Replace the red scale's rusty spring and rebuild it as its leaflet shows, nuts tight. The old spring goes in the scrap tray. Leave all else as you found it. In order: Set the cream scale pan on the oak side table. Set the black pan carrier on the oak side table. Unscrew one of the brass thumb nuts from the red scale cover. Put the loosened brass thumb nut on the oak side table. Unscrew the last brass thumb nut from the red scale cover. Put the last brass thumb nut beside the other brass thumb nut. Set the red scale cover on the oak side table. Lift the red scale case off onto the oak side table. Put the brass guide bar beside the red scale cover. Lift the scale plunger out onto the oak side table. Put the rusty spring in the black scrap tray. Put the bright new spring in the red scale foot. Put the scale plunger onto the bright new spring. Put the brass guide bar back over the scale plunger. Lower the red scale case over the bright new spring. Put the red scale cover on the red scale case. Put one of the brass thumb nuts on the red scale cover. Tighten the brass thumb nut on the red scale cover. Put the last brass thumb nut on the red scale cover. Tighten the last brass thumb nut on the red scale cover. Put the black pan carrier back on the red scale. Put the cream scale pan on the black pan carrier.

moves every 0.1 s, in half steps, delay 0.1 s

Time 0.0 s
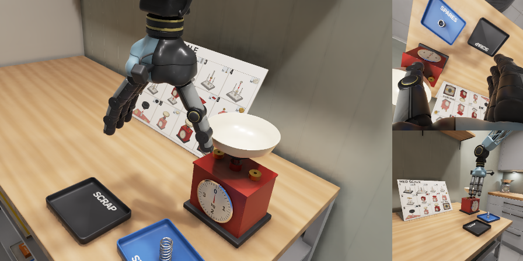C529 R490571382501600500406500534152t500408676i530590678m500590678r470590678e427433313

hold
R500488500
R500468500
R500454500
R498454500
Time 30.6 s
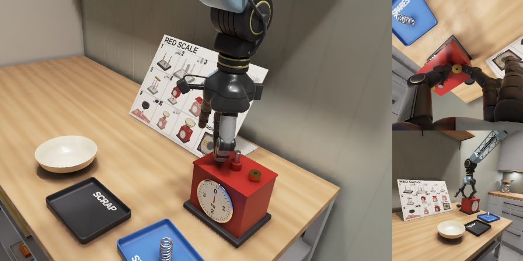C529 R521588396500600500496500600021t500475675i530609669m500520677r470609670e450454332

Rt500498500
R500500500500512500500
R500500500500548500500
R500500500500582498500t500501500
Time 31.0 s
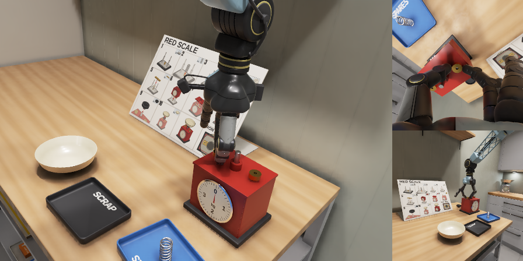C529 R522588396500600500503500600024t500473675i530610669m500521677r470609670e450454332

R500498500500596498500t500502500
R500498498500598500500
R500500498500598500500
R500500500498600500500t500499500i500505497m500502501r500503498
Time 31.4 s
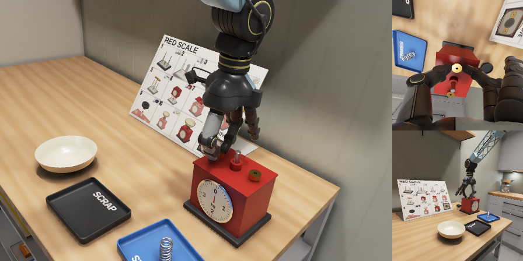C529 R522588395500600500565500576023t500474675i530610669m500521677r470609670e446453339

R498500500498598500500i500515488m500499501r500516487
R500500500500598500500t500502500i500513490m500497500r500515488
R500500500500580500500t500508498i500504496m500488496r500509493
R500500500500542500500t500514496i500495504m500481492r500499501
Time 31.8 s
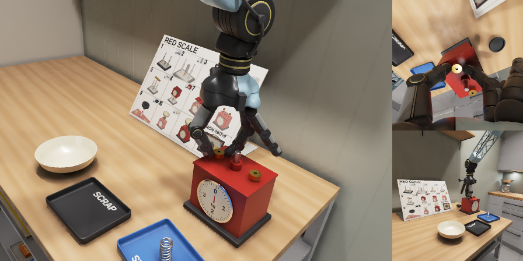C529 R522588395500600500599500516023t500474675i530622659m500520678r470620661e441453346

R500500500500492500500t500514495i500492506m500482492r500493506
R500500500500442500500t500513496i500492506m500481493r500491507
R500500500500410500500i500492506r500492506
R500500500500400500500i500492505r500494504
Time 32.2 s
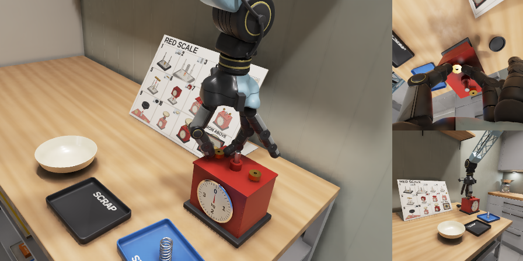C529 R522588396500600500595500531018t500477675i530614666m500518677r470614666e441453346

R500500500500400500500i500492505r500496503e526500459
R500500500502400500500i500492505r500497502
R500500500502400500500i500492505r500496502
R500500500500400500500i500493504r500499501
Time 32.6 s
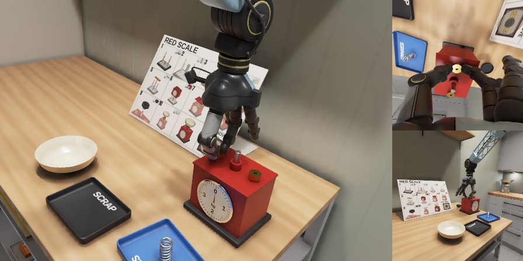C529 R522588396500600500551500586018t500477675i530604672m500518677r470609670e446453339

R500500500500402500500t500512496i500496502m500483493r500499501
R500500500500430502500t500505498i500501499m500492497r500501500
Rt500499500i500504498m500500501
R502500500m500501500
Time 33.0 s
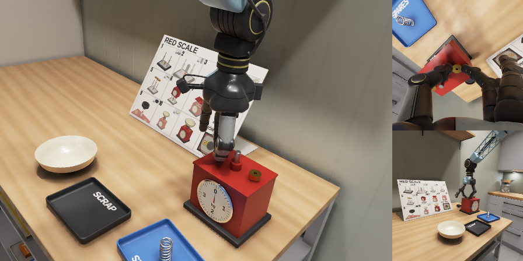C529 R521588396500600500496500600019t500477675i530600674m500519677r470607671e450453332

Rt500499500
R502500500500530500500t500499500m500500499r500501499
R500500500500568500500t500498500m500501500
R500500500500592498500t500498500m500502500
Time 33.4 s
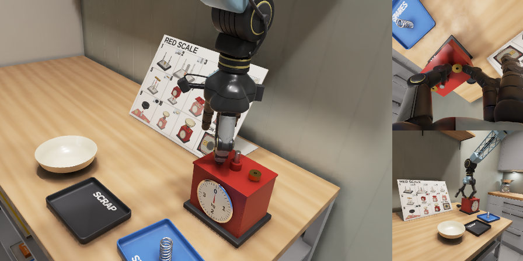C529 R522588396500600500510500600022t500475675i530603673m500520677r470607671e450454333

R500500500500598498500
R500500500500600500500m500501500
R500500500500600500500
R500500498498598500500t500501500i500521484m500499500r500517487
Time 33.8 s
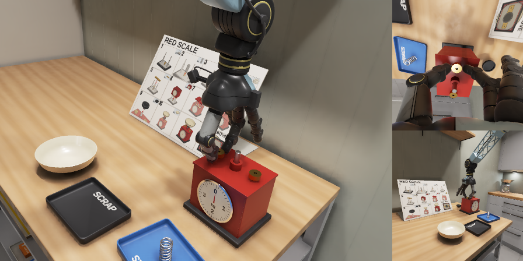C529 R522588396500600500572500569025t500473675i530603673m500522678r470608670e445453340

R498500498498598500500t500504500m500497500
R500500500498594500500
R500500500500562500500t500501501
R500500500500520498500t500503499i500501500m500494498r500501499
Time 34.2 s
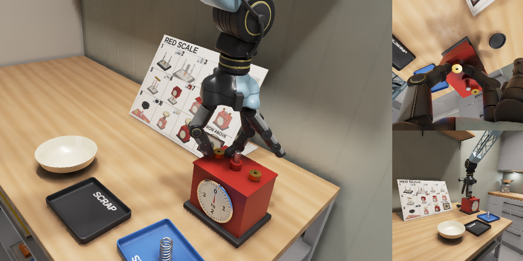C529 R522588395500600500600500509022t500475676i530623658m500520678r470624658e440453347

R500500498500466498500t500508497i500496504m500486495r500496503
R500500500500422500500t500513495i500493506m500480492r500492507
R500500500500400502500i500492507m500481492
R500498500500398502500t500514495i500491507m500481492r500492506
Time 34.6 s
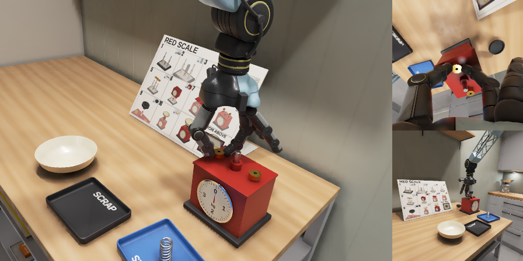C529 R522588396500600500592500539018t500476675i530617664m500518677r470620661e441453346

R498498500502400500500i500494504r500492506e526500459
R498498500502400500500i500495504r500492505
R500498500500400500500r500492505
R500500500500402500500i500495503r500492505
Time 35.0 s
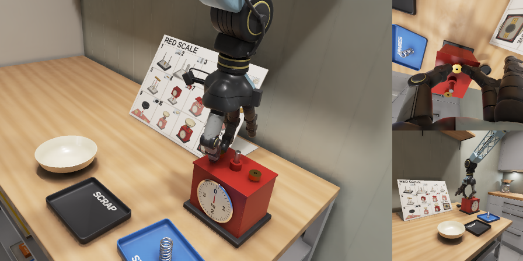C529 R522588396500600500543500590018t500477675i530610669m500518677r470610669e446453338

R500498500500414502500t500509497i500497502m500487495r500497502
R500498500500448502500t500502499i500501500m500497499r500503499
Rt500499500i500503498m500501500r500505497
hold
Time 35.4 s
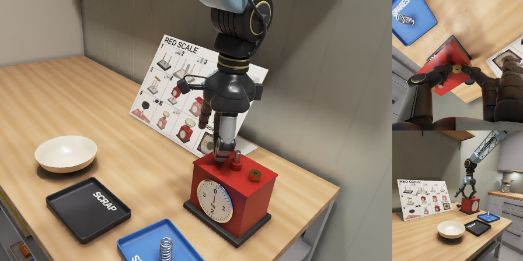C529 R521588396500600500495500600019t500476675i530609670m500519677r470608670e450454333

R502500500500516500500t500499500
R502500500500550500500t500499500i500504497m500501500
R500500500500582498500t500498500m500502500
R500498500500596498500
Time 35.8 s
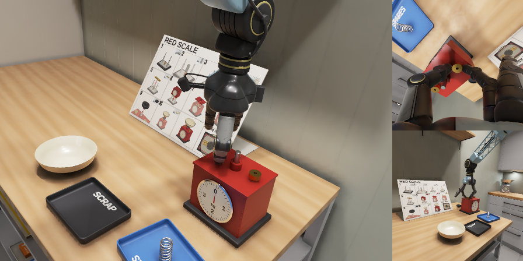C529 R522588396500600500518500598023t500475675i530606672m500520678r470610669e449454334

R500500498500600500500i500504497
R500500498500600500500
R500500500498598500500i500509493r500506495
R498500500498598500500t500503500i500519485m500498500r500515488e481500530
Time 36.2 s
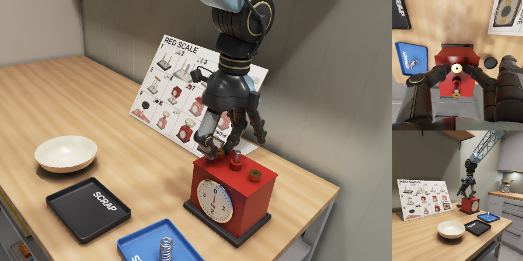C529 R522588396500600500583500556025t500473675i530606672m500522678r470611668e443453343

R500500500498598500500t500504500
R502500498500580500500
R500500502500542500500t500501500m500498500r500503497
R500500500500494498500t500506498i500503497m500490497r500496503
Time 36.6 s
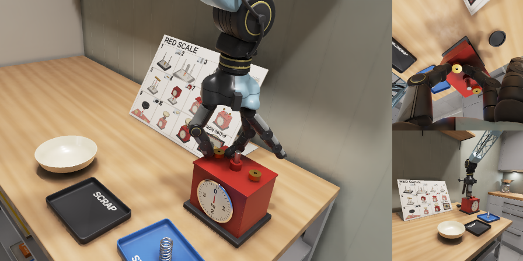C529 R522588396500600500600500505022t500475676i530620661m500520678r470624657e440453347

R500500500500442500500t500511496i500498502m500483493r500493506
R498500500500410500500t500513495i500494505m500481492r500492506
R500500500500398500500t500514495i500493505m500480492r500492506
R500498500502398500500i500493505r500492506
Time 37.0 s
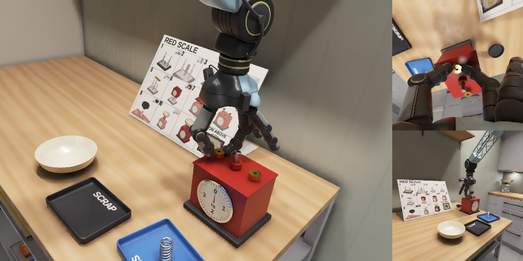C529 R522588396500600500583500555018t500476675i530615666m500518677r470616664e443453343

R500498500502400502500i500494504r500492505
R500498500500402502500i500494504r500492505
R500498500500402500500i500494504r500492505
R500498500500402500500t500512496m500483493r500493504
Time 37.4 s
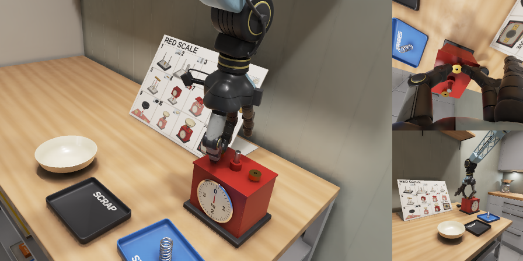C529 R521588396500600500527500596018t500476675i530607671m500518677r470607670e448453336

R500498498502430500500t500506498i500500499m500492497r500499501
Rt500499500i500504497m500499500r500504497
R500498500500496500500m500501500
R502500500t500499500
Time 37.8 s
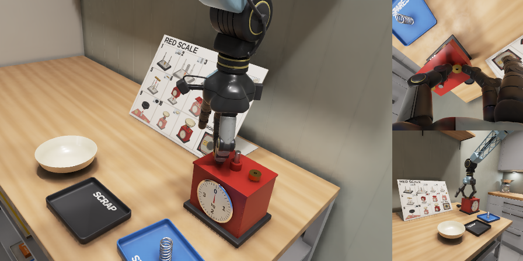C529 R521588396500600500496500600020t500476675i530607670m500519678r470606670e450453332

Rt500499500
Rt500498500m500501500r500501500
R500500500500502500500m500501500
R500500500500528500500
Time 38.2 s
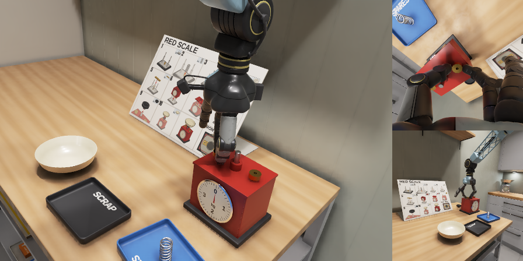C529 R522588396500600500497500600024t500474675i530609669m500521678r470609668e450453333

R500500500500566500500t500500499
R498498502500592500500t500501500
R498498500500598500500e479496528
R500500498498598500500i500505497m500502500r500505497
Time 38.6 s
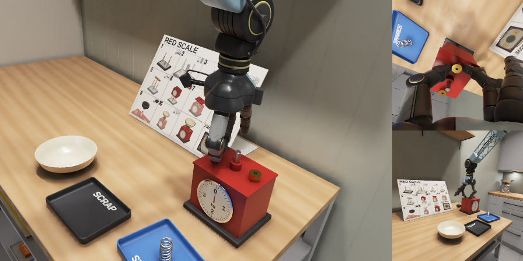C529 R522588396500600500543500590024t500473675i530609669m500521678r470609669e447453336

R500500498498598500500
R500500502500598500500i500514489m500499501r500515489
R500500500500598498500t500504500m500497500
R500500498498594498500i500509492m500497500
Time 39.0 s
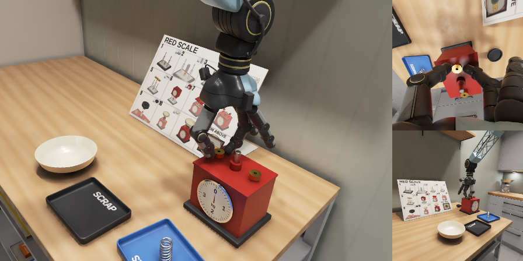C529 R522588396500600500591500541025t500474675i530618663m500522678r470619662e443453343

R500500500498562500500t500502499i500503497m500496498r500502498
R500500502500520500500t500507498i500498502m500489496r500498501
R502500500500466500500t500511495i500493506m500482492r500494505
R500498500500424500500t500513495m500482492r500492506
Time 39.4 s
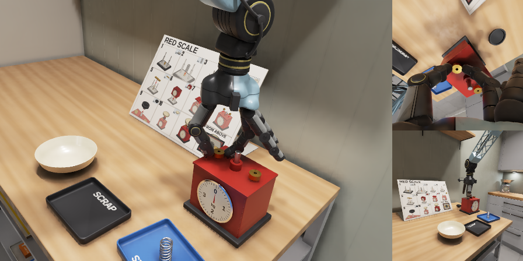C529 R522588396500600500600500508020t500476675i530623658m500519677r470620662e440453348

R500500500500402500500t500514495i500492506m500481492r500494505
R500498500502398500500i500492506m500482493r500495503
R500498500502400500500i500492506r500498501
R500498500500400502500i500492505r500498501e528502459
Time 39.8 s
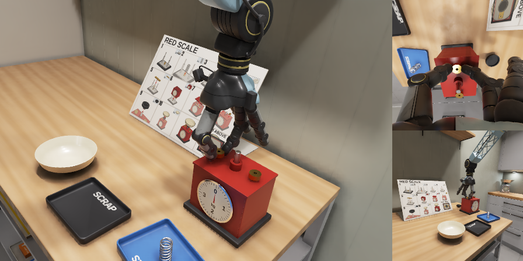C529 R522588396500600500572500569018t500477675i530613666m500518677r470610669e443453342

R500498500500400502500i500492505r500494504
R500498500500400500500
R500498500502412500500t500508498m500488496r500497502
R500498500502450500500t500502499i500502499m500497499r500503498
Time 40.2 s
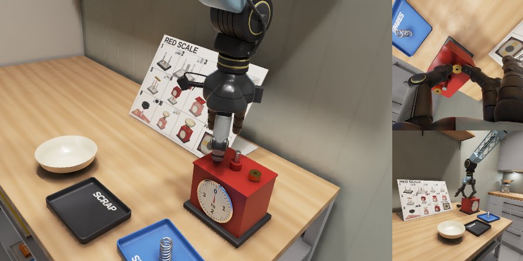C529 R521588396500600500510500600018t500477675i530605672m500518677r470605672e449453334

Rt500499500i500504498m500501500
Rr500504497
R502500500500514500500t500499500
R502500500498548500500t500499500m500500499
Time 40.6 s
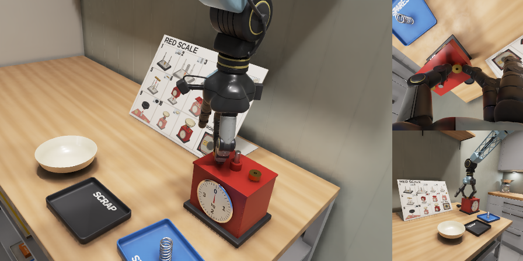C529 R522588396500600500496500600022t500475675i530609670m500520677r470608670e450453332

R500500500498582500500t500498500m500501500
R498500502500598500500t500499500
R500500500500600500500m500501500
R500500498500598500500
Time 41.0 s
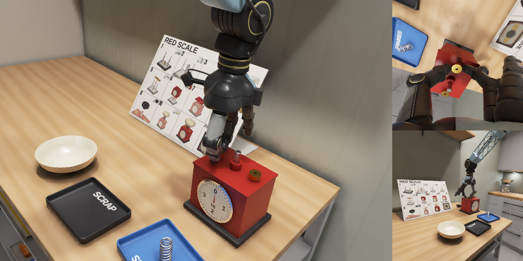C529 R522588396500600500558500581024t500474675i530609670m500521677r470609669e446453339

R500500500498598500500t500499501i500505496m500502501r500505497
R500498498498598500500t500502501i500516487m500498501r500516488
R500500500498598500500t500504501
R500500500500580498500t500505500
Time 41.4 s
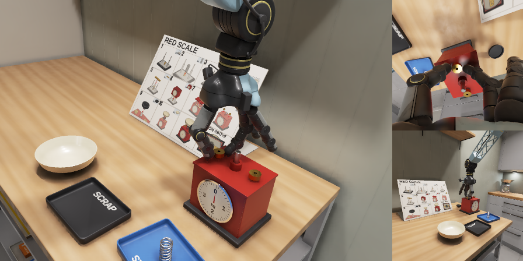C529 R522588395499600500595501532024t500474676i530617663m500521678r470618663e442453344

R500500500500542498500t500503498i500503497m500496498r500503497
R500500500500494500500t500508496i500495504m500488495r500497502
R500500500500442500500t500512495i500493506m500481492r500493506
R500498500500410500500t500513495i500492506m500481492r500492506
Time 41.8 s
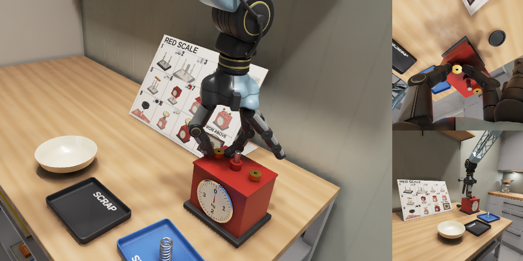C529 R522588396500600500599500514019t500476675i530621660m500519677r470622659e440453348

R500498500500400500500t500513496i500492506m500481493r500492506e526498459
R500498500500400500500i500492506r500492506
R500498498502400502500i500492505r500492505
R500498500502400502500t500514495i500492505r500492505
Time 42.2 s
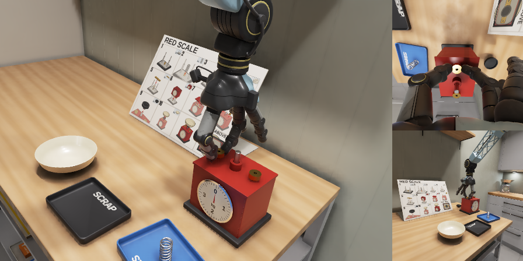C529 R522588396500600500566500575018t500477675i530612667m500518677r470613666e444453341

R500498500500400500500i500492505m500481492r500492505
R500498500500402500500t500512496i500493504m500483493r500493504
R500498500500430500500t500505498i500499501m500492497r500499501
Rt500499500i500504497m500500501r500504497
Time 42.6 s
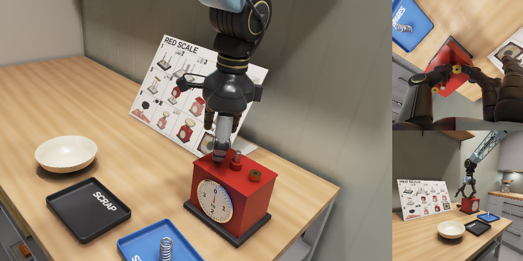C529 R521588396500600500502500600018t500477675i530603672m500518677r470604672e449453334

Rm500501500
Rt500499500
R502500500500530500500m500501499r500502499
R502500500500568500500t500498500m500501500
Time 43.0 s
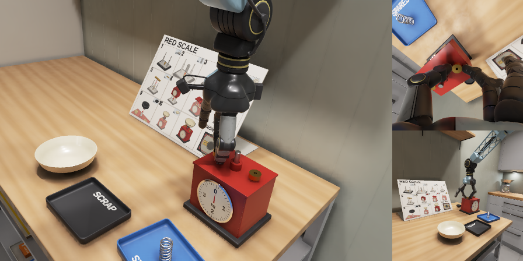C529 R522588396500600500503500600022t500475676i530608669m500520678r470608669e449453333

R500500500500592500500t500497500m500502500
R500500500500598500500t500498500m500502500
R500500498500600500500m500501500
R500500500498600500500i500505497m500502500r500504497
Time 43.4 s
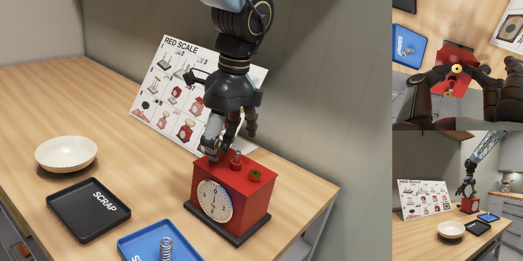C529 R522588396500600500558500581026t500473676i530608669m500522678r470609669e446453338

R498500500498598500500t500502500i500517488m500499500r500516488
R498500500500598500500t500505500m500497500
R500500498500594498500
R500498500500562500500t500500501m500501500
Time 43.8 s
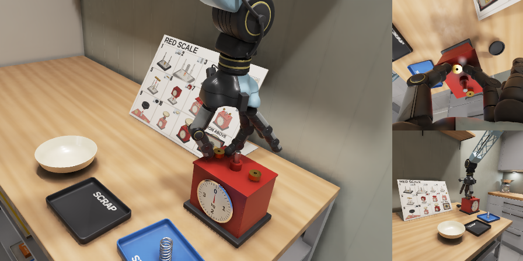C529 R522588396500600500597500524023t500475676i530623659m500521678r470623659e441453345

R500500502500520500500t500504498i500499501m500494498r500499501
R502500500500466500500t500509496i500495504m500486494r500494505
R500500498500422500500t500514495i500493506m500480492r500493506e521500470
R500500500500400500500i500493506r500492506
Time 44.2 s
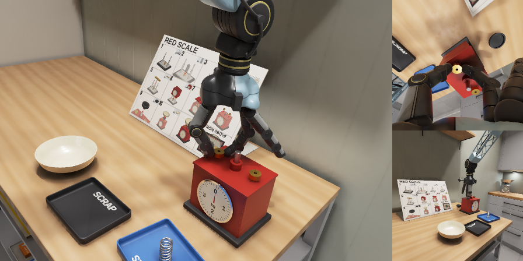C529 R522588396500600500598500521019t500476675i530621660m500519677r470621660e440453347

R500498500500398500500i500492506m500481493r500492506
R500498500500400500500t500513495i500492506r500492506
R500498500500400500500i500492506r500492505
R500498498502400500500i500492505r500492505
